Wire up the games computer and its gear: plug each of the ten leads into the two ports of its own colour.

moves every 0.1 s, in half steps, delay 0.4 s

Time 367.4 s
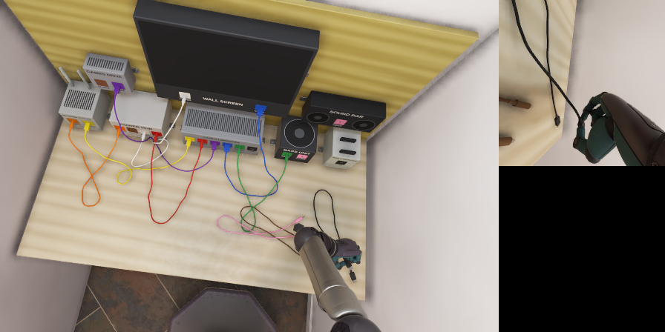C572 R605765259542568440582501558004t518534606i519560608m506545562r490543555l478542550e562657218

R497496544500450500500e507492474
R497494544500450502500
R497494544500448500500t501509495i501490494m500500501
R497494544500448500500t502511494i502488493
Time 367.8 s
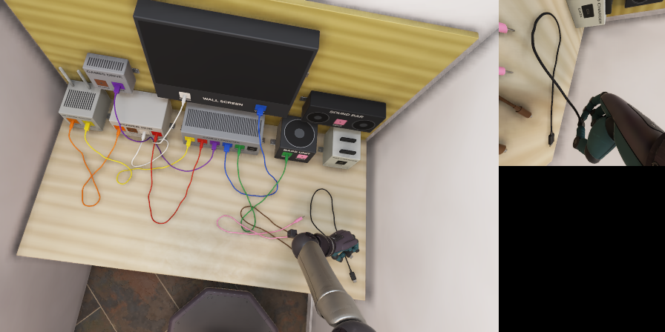C572 R605764267557568453563501578004t518534606i519560608m506545562r490543555l478542550e561655216

R497496544500448500500t502513493i503487492
R499496543500450502500t502515492i503485491
R499494543500450502500t502516491i501484490
R499494543500450502500t502517490i499483489
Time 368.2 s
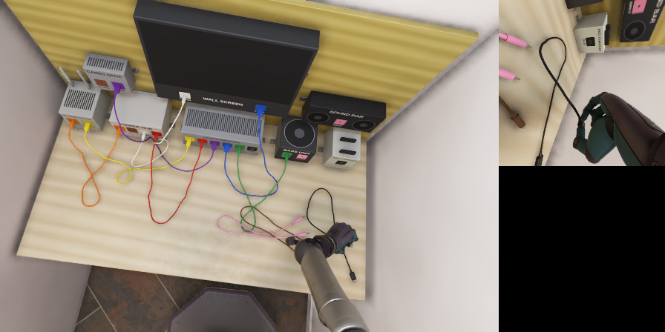C572 R605764275567568471539501592004t518534606i518560608m506545562r490543555l478542550e561653212

R501494541500450500500i503483489e540516458
R501496541500450500500e547524455
R503494542502450500500e555532451
R501494543502448500500
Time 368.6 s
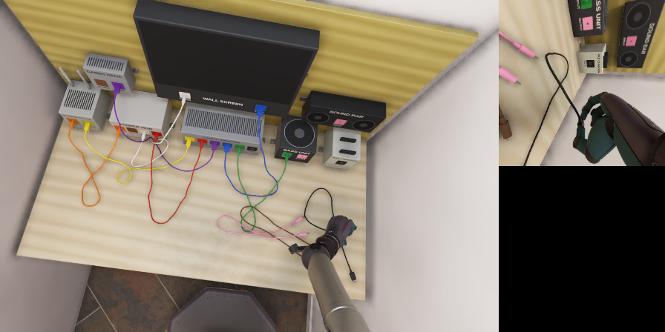C572 R606763283573568490512502599004t518534606i519560608m506545563r490543555l478542550e563653208

R503494542502448500500
R501494543500448500500
R503494542500450500500
R504494544500450500500
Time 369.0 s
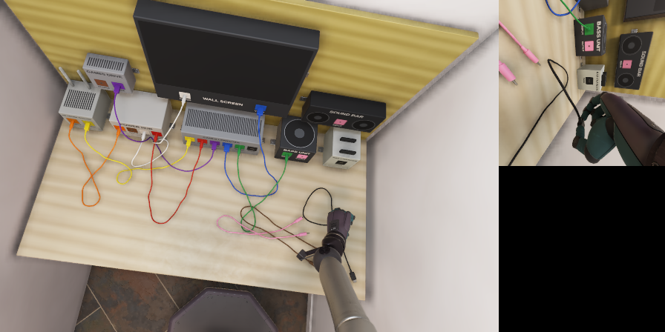C572 R606763291572568510484502599004t519534606i519560608m506545563r490543555l478542550e569656202

R504494544500450500500
R506494544500450500500
R506494544500450500500
R506494544502450500500
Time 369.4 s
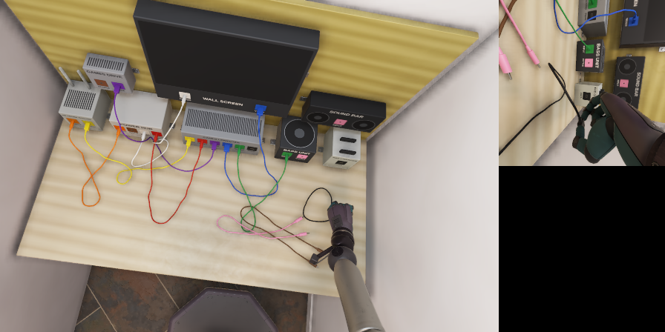C572 R606762299567568530457502590004t519534606i518560608m506545563r490543555l478542550e578663195

R504494544502450500500
R506494544500450500500
R506494546500448500500
R504494548500448500500
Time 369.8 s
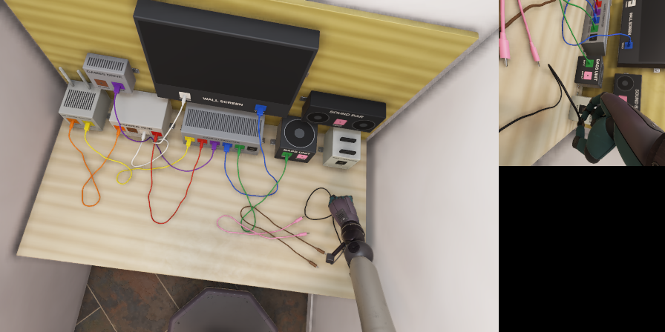C572 R606761307556568547434503575004t519534606i518560608m506545563r490543555l478542550e588676189

R505496552500452500500
R505496558500456500500
R506498564500462500500
R507500570500470500500t500513493i502487492m500500499
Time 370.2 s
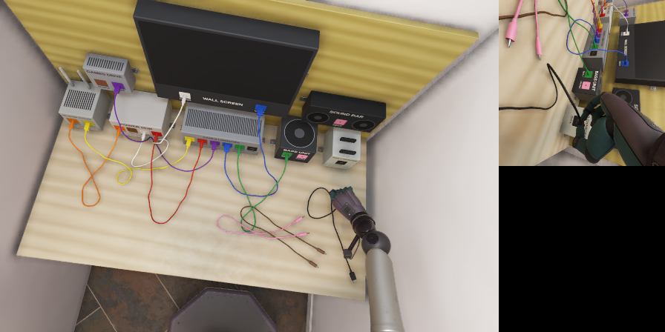C572 R607760315541568561416503554004t519534606i518560608m506545563r490543555l478542550e595692189

R507502568500478500500t499509496i501491495r500501499
R505502560500486500500t499507496i501492495r500501500
R504500544i502492495
R501500524502496500500
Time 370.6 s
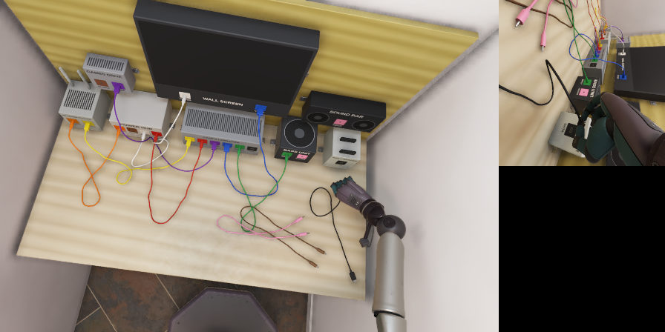C572 R607760324524568569405503531004t519534606i518560608m506545563r490543555l478542550e597703200

hold
hold
hold
hold
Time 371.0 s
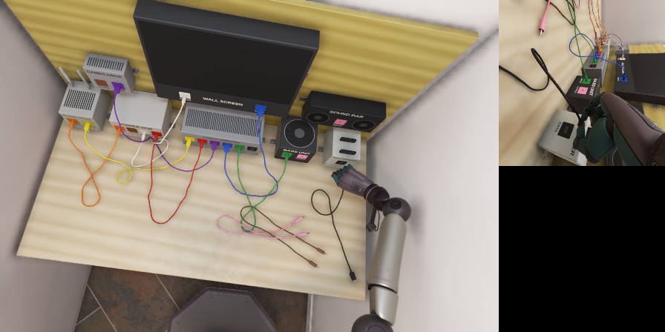C572 R608761335517568571402503521004t517533606i518560608m506545562r490544555l478542550e593709215

hold
hold
hold
hold
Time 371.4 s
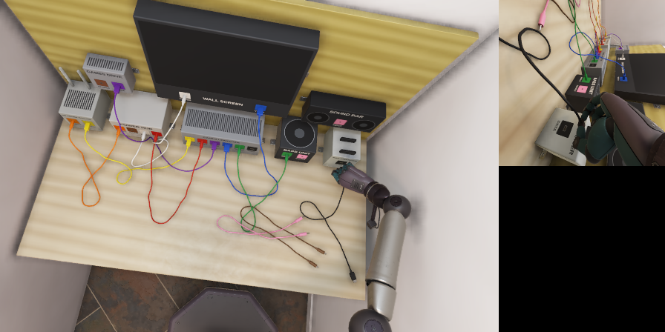C572 R609761336516568572402503520004t517533606i519560608m506545562r490544556l478542550e593710216

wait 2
R498510500498500500500
R498526502497500503500
R498548502497500505500
R499560504497500507500
R499558506497502505500
R500548510497502505500
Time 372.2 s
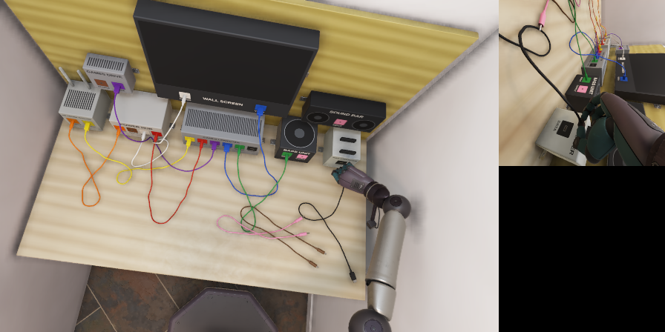C572 R609762336516568571402503520004t517533606i519560608m506545562r490544556l478542550e593710216

R500530516
R500516520
R500506520
R500500520
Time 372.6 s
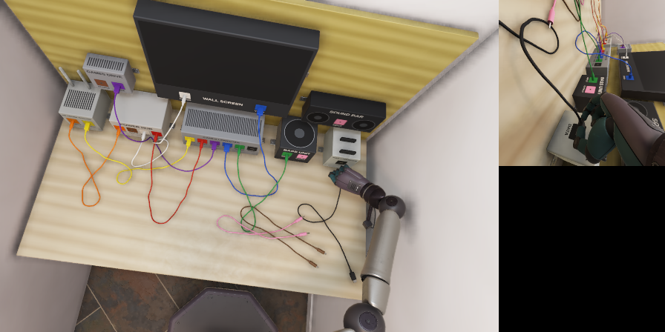C572 R609771337514570570402500520004t517533606i519560608m506545562r490544556l478542550e592715219

R501498514500500500500
hold
hold
hold
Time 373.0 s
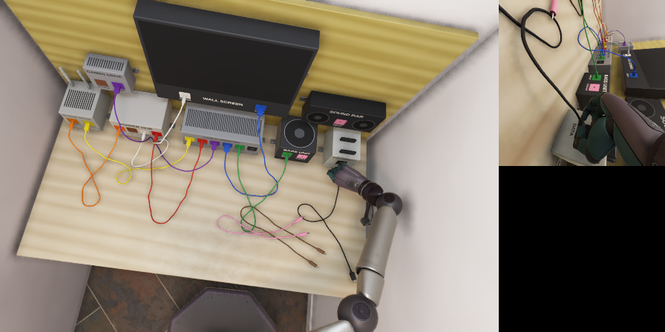C572 R609774340514571570402499520004t517533606i519560608m506545562r490544556l478542550e590719224

hold
R498498498
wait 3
Rt502508497i501492496
hold
hold
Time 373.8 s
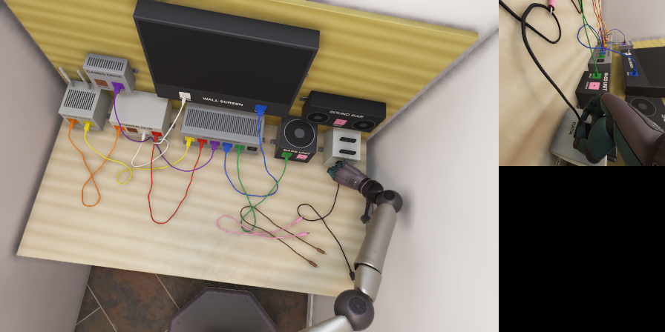C572 R609774342514571569402499520004t517533606i519560608m506545562r490544556l478542550e588720227

hold
R498498500500500498500
R498498502502502498500
R499498504501500496500
R499498506
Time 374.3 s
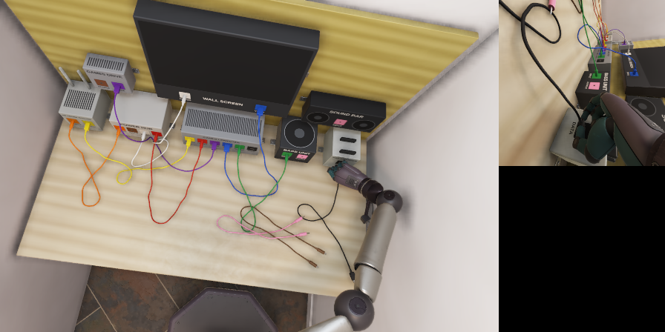C572 R609774342514571569402499520004t518533606i518560608m506545562r490544556l478542550e588720227

R500496508499498496500
R500498508499496496500
Rt500509496i501491495
Rt500511495i502490494m500500501
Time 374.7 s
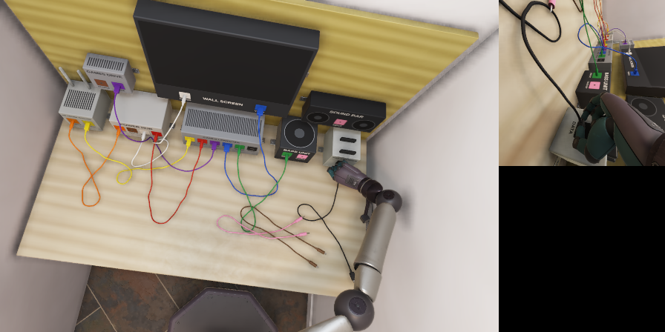C572 R609774342515570570402500521004t518533606i518560608m506545562r490544556l478542550e588720227

R499498504t500512494i503488493
Rt500514493i503486492
Rt500516492i502485491
Rt500517491i500483490
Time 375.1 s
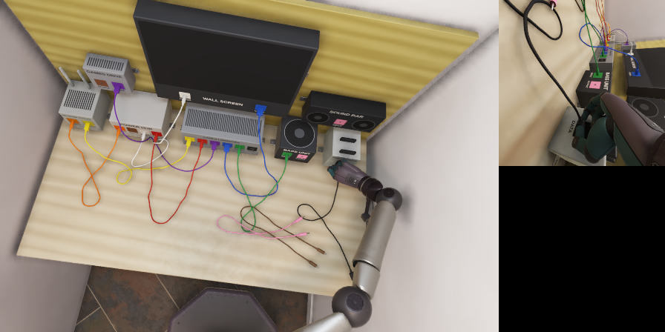C572 R610774343515570570402502519004t519533606i518560608m506545562r490544556l478542550e587720230

hold
hold
R497498495
R495498489
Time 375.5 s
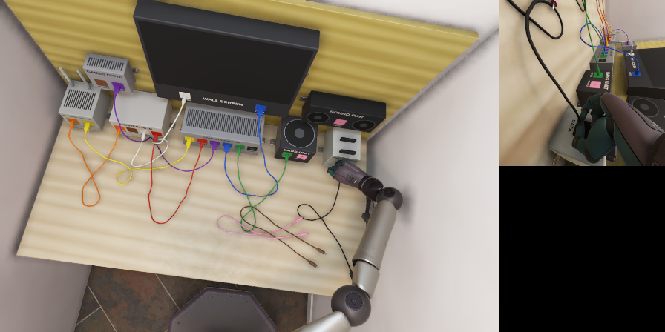C572 R610774343515570570402502519004t519534606i521560608m506545563r490544556l478542550e586720230

R494498483
R493498479t502516492i501485490
R496498482t502511495i500489493m500500499
R497498488t502507496i500492495
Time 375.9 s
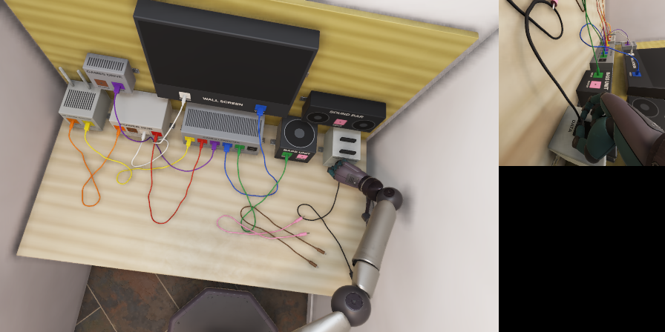C572 R610774343515570570402502519004t519533606i521560608m506545563r490544556l478542550e586720230

hold
Rt501508496
hold
hold
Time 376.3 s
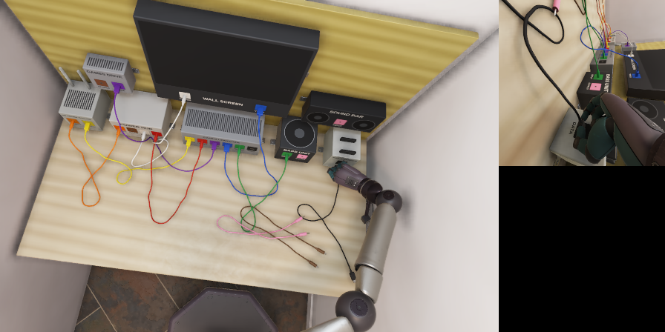C572 R609774341515570570402502519004t518533607i518560608m506545563r490544556l478542550e589719226

hold
hold
hold
hold
hold
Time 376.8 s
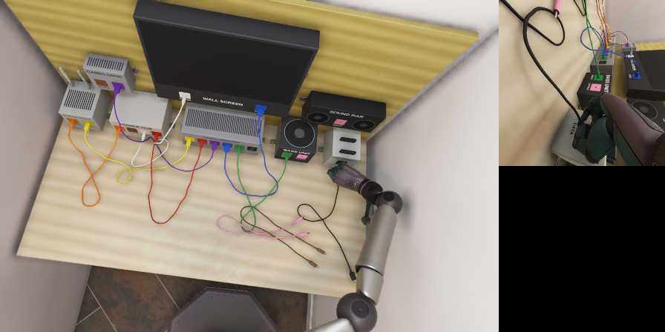C572 R609774341515570570402502519004t518533606i518560608m506545562r490544556l478542550e589719225

R498496500498498500500
R499496504498496498500
R497496507496496499500
R500498508495496497500
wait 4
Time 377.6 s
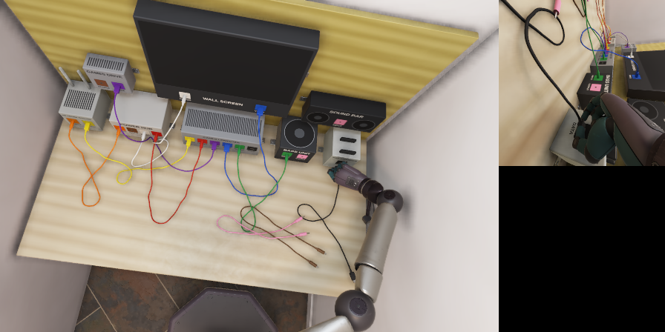C572 R609774341514571569402502517004t518533606i518560608m506545562r490544556l478542550e588719228

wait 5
R498498502502498498500
R498498509
R499498513502496498500
R499498513500496498500
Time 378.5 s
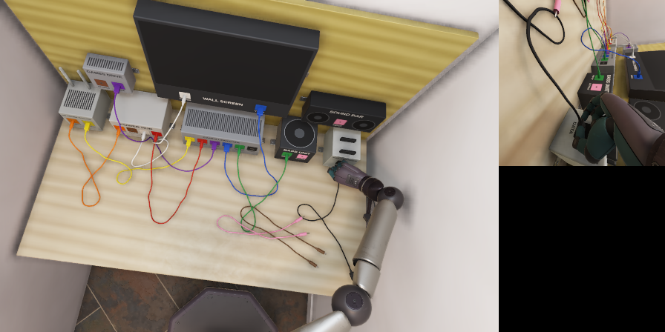C572 R609774342514572568401504516004t518533606i518560608m506545562r490544556l478542550e586719230

hold
Rt500510495i502491495m500500501
R498498500500500498500t499512494i502489494
R498500500t500514493i503487493
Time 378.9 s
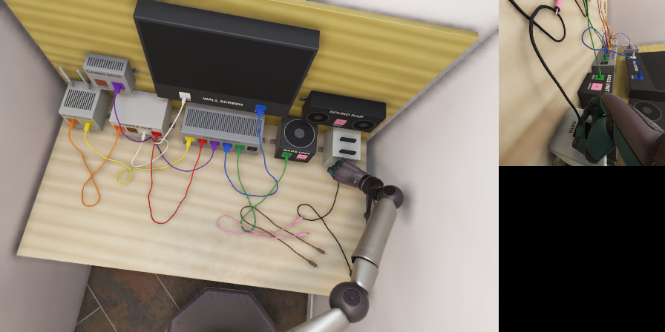C572 R610774343514571569401504515004t519533606i518560608m506545562r490544556l478542550e585720232

Rt500515492i503486492
hold
hold
R498498500502498498500t501518490i499484490
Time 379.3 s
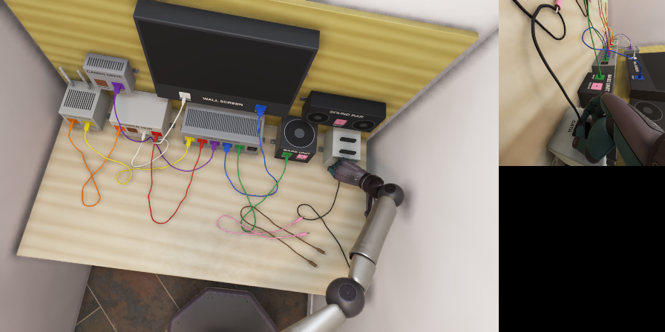C572 R610774344513572568401505514004t518533606i518560608m506545563r490544556l478542550e583721235

hold
R499498504503498497500
R499498506503498497500
R500498510
R498496511
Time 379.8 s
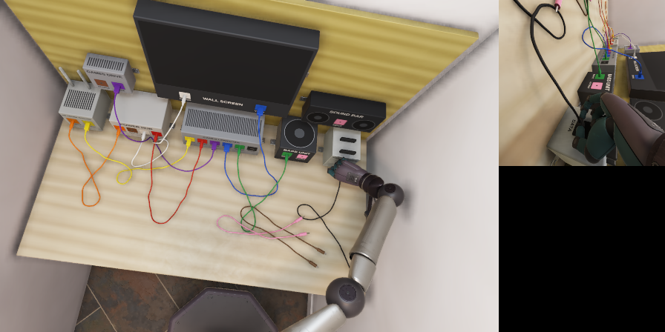C572 R610774344514572568401505514004t518533606i522560608m506545563r490544556l478542550e583721235

R499496513
R497498515
R497498515
hold
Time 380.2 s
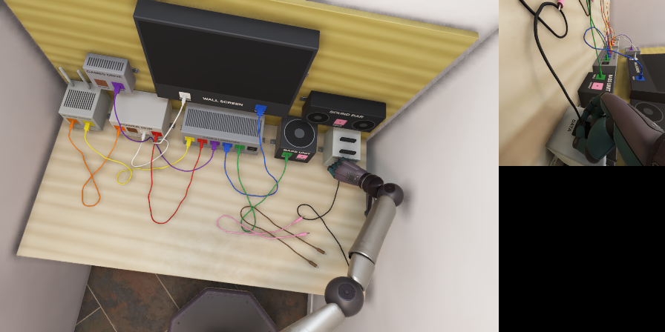C572 R610774345513570570401506513004t518533606i518560608m506545563r490544556l478542550e582721236

hold
hold
hold
R497498507t500509496i502491496
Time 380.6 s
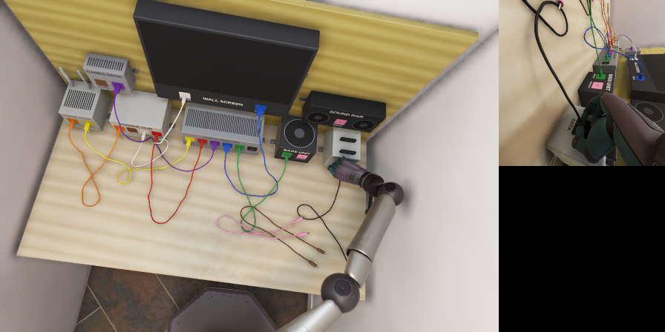C572 R610774345513570570401506512004t519533606i518560607m506545563r490544556l478542550e580722238

R497498503t499500500i500499500
Rt500498500i500502500
R496498501t500496501i499503500
hold
Rt499498500
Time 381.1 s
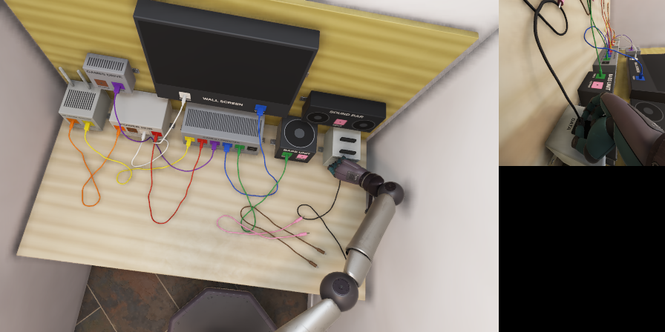C572 R610774346513570570401507512004t520533606i519560607m506545563r490544556l478542550e580723239

R498496498
hold
R499496496
R499494494
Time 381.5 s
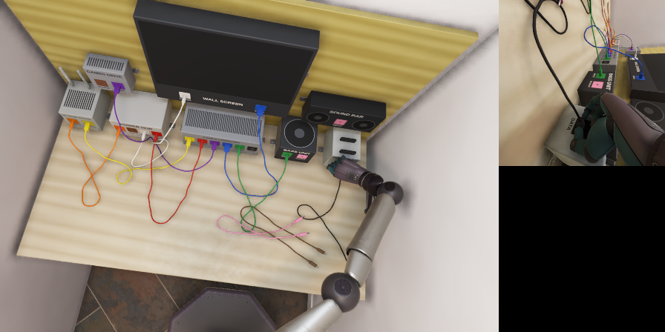C572 R610774346513570570401506513009t520529606i518563607m506545563r490543555l478542550e581722238

R497484488
R493474479
R489466461500504500500i500501501m500499504r500499502l500499501
R483466442500508500500t499500501m500500506r500497504l501498505
R477466415498516500500i500502501m500500506r500497505l500498504
R470468394496522501500t498500500m500500506r500498507l501498506
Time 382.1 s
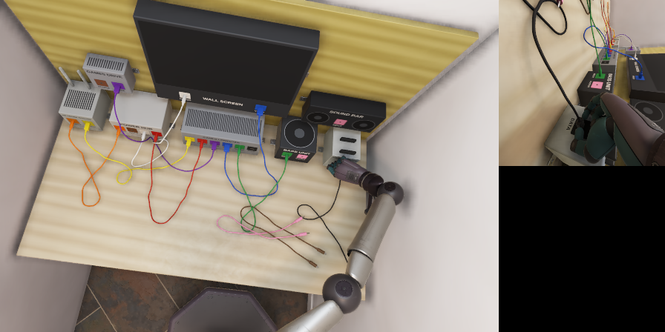C572 R610774346514570570401506513010t520529606i518563607m506545563r490544556l478542550e582721237

R467468376494530501500t499500500m500499505l500500503
R467474370495538503500t499500500m500499504r500500504l500501503
R474482383493544506500l500500502
R482490401493548506500r500500502l501499502
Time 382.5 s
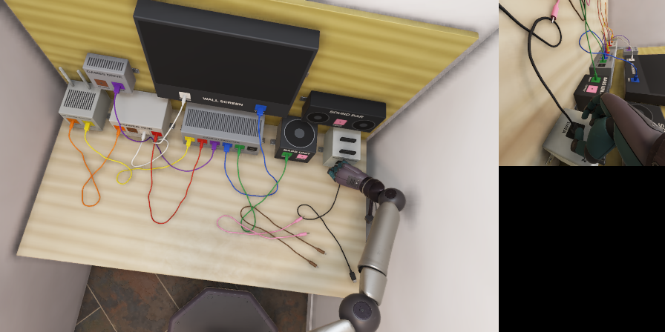C572 R608769338517570569402507517010t519529606i518564608m506545568r490541559l478540554e590713222

R491496424493550506500r500500501
R498500437493550506500
R504502444493552506500
R505502448495552507500
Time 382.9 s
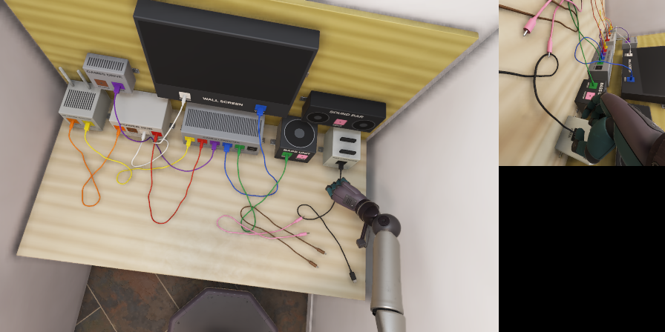C572 R605764319529572563407507535010t518529606i518565608m506544574r490540565l478540558e596697198

R507500449495552507500
R507500449495552507500
R507500449495552507500
R507502449495552507500
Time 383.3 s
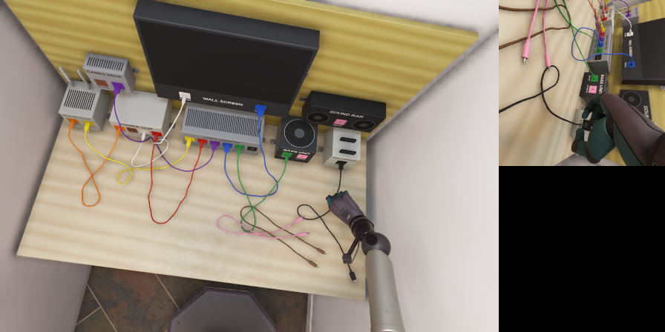C572 R605764307542576550420505560010t518529606i518565608m506544574r490540566l479539559e592684189

R508502451497552507500
R510502451497552507500
R510500451497552507500
R511500448497552507500
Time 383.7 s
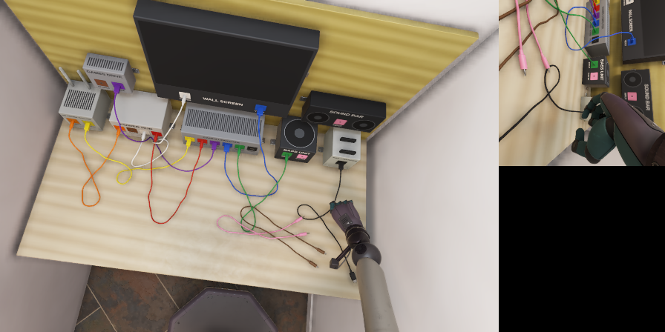C572 R607765299551579534440504580010t518529606i518565608m506544574r490540566l479539559e585671190

R511500448498552509500
R513500448500552508500
R514500450500552508500
R514500450502552508500
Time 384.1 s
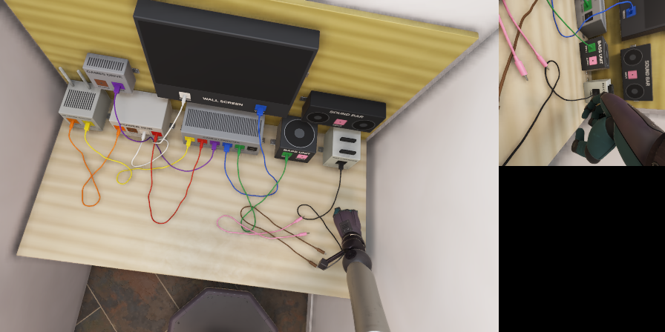C572 R608766290555582517465504594010t518529606i518565608m506544574r490540566l479539559e575660195

R511500448502552508500
R511500448502552508500
R513500448501552506500
R513500448501552506500e443486549
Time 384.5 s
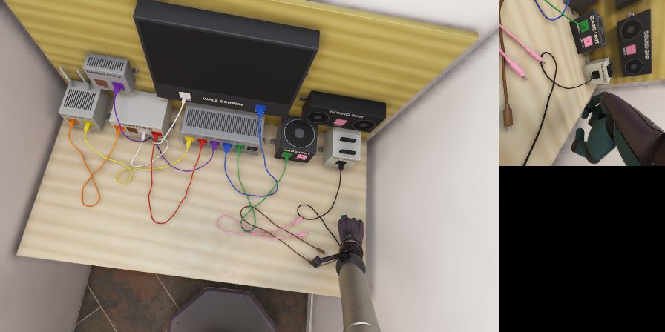C572 R611766282554584501493503600010t518529606i518565608m506544574r490540566l479539559e564652203

R513502448503552505500e447492547
R515502448504554507500e449494546
R515502446506552507500e449498548
R513502448506552507500e450502550
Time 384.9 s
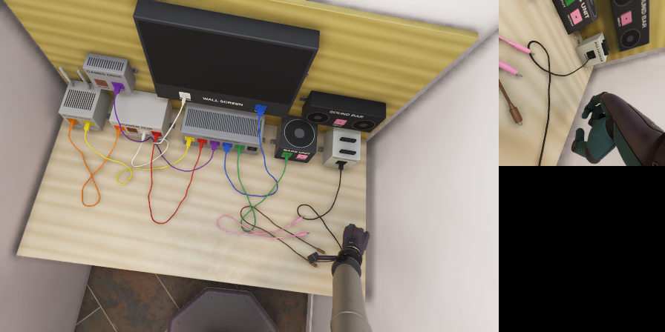C572 R612767273548587487521502598010t518529606i518565608m506544574r490540566l479539559e554648210

R513502446505552505500e450506552
R515502448505552505500
R515502446505552505500
R515504448507552505500
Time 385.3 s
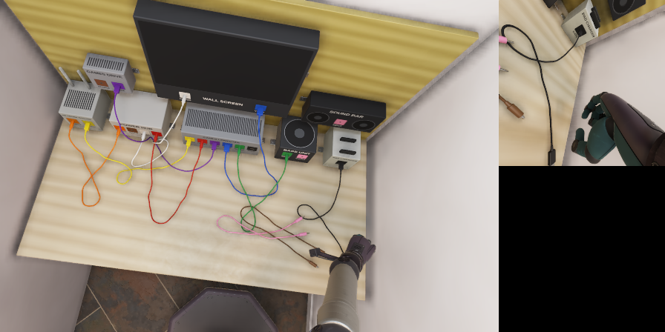C572 R614767265539589476549502587010t518529606i518565608m506544574r490540566l479539559e546647217

R513510448507552503500
R512520450507552503500
R511532457507550503500
R507544468507546503500
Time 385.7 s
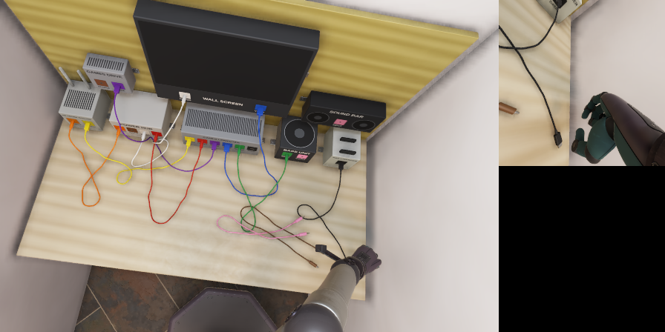C572 R616768256528591470571501570010t518529606i518565608m506544574r490540566l479539559e539648225

R505548478507536503500
R504546489504526501500
R501532496
R500518498502508500500
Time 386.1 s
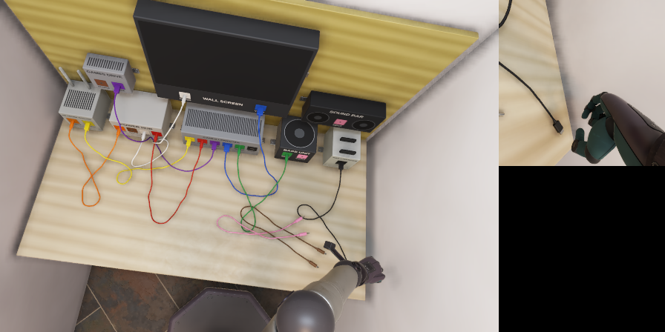C572 R618770248518593467588500547010t518529606i518565608m506544574r490540566l479539559e538650230

hold
hold
hold
hold
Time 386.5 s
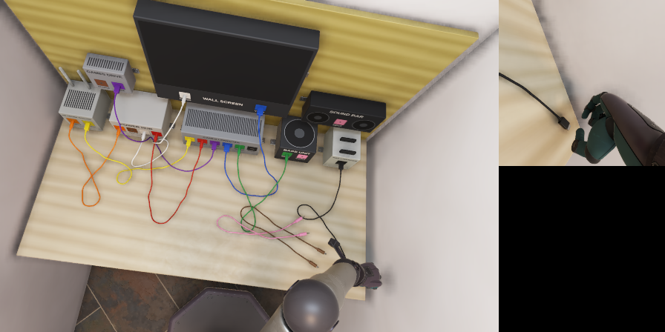C572 R619778246511594467595500532010t518529606i518565608m506544574r490540566l479539559e541655235

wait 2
R498500500493500497500
R498504500487500497500
R497508505480500494500
R497510505476500493500
R497512505474500492500
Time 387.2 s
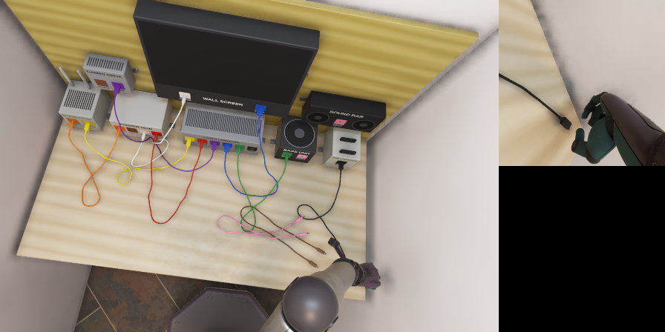C572 R619779246511594467595500530010t518529606i518565608m506544574r490540566l479539559e541656235

R497512505474500492500
R497514507474500492500
R497514507474500492500
R497514505472500492500
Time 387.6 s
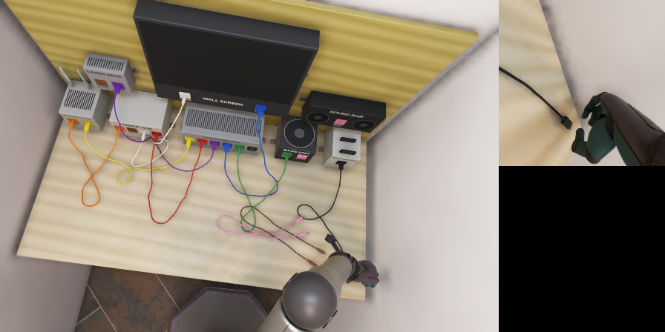C572 R619780246513589457595500530010t518529606i518565608m506544574r490540566l479539559e542658237

R497512505472502492500
R497512505474500492500
R497514505475500491500
R498518502480500494500
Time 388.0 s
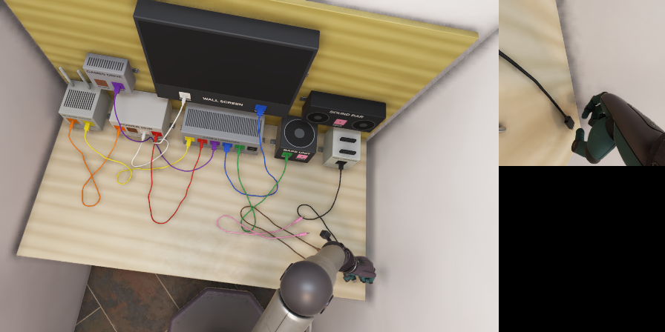C572 R619782247517582445595500530010t518529606i518565608m506544574r490540566l479539559e542662242

R498522502485500495500
R500526500
R500524500
R500518498
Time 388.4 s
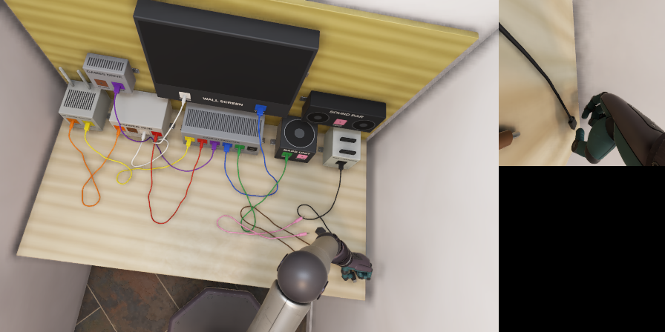C572 R618784247521572433595500530010t518529606i518565608m506544574r490540566l479539559e541668248

hold
hold
Rt500505500i500495500
hold
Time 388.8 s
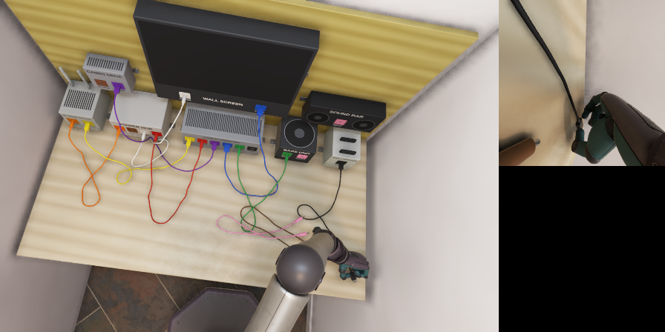C572 R618787248522568430596500530010t518529606i518565608m506544574r490540566l479539559e542674251

R500502498i500495500
Rt500501500
Rt501504498i501494497m500500499r500500499l500500499
Rt502510494i503488493m500500497r500500497l500500497
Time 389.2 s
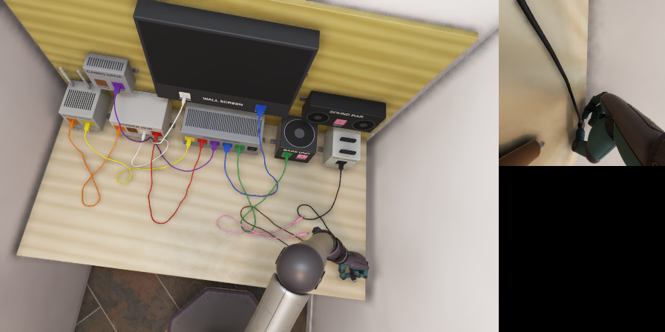C572 R618788248522568430596500530007t517531606i518563608m506544574r490540566l479539559e542674252

Rt502516491i503483490l501500497
R498502498i503484490m500500497r500500497
Rt502517491i502482490m500500497r500500497l501501498
Rm500500497l500500498
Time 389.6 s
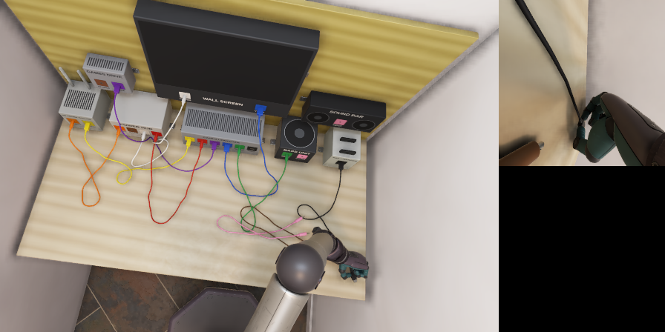C572 R618788248522568430596500530003t517533606i518561608m506544573r490540565l479539559e542674252

Rm500500497r500500497l500500498
Rm500500497r500500497l500500498
hold
Ri504482489m500500497r500501498l500501498
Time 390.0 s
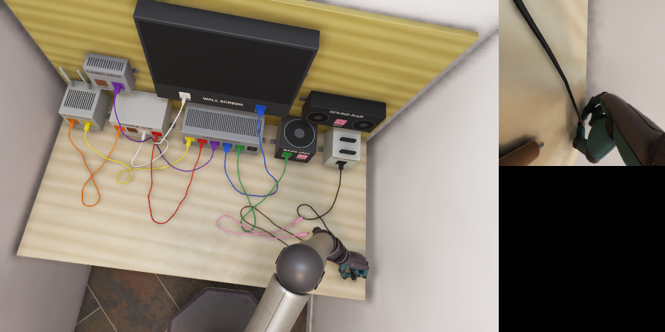C572 R618788248522568430596500530003t518534606i518561608m506544569r490540562l479540556e542674252

hold
R499496496
R499484496m500501498r499501499l500501499
R499468496500498500500
R500448498500496500500t501513493i503486492r500501498l500501499e484462481
R496428501500490500500t500508495i502490494m500501499r500501498l500501499
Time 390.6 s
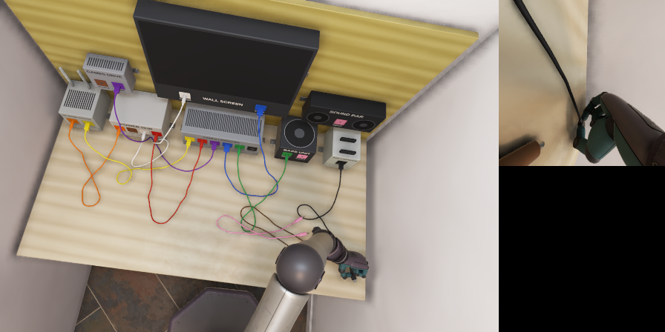C572 R618788248522568430595500530003t517534606i518560608m506544564r490541558l479540552e542674252

R492406502500482500500t500507496i501491495
R486390509500474500500r500502499
R473384518500464500500
R458396534500458500500
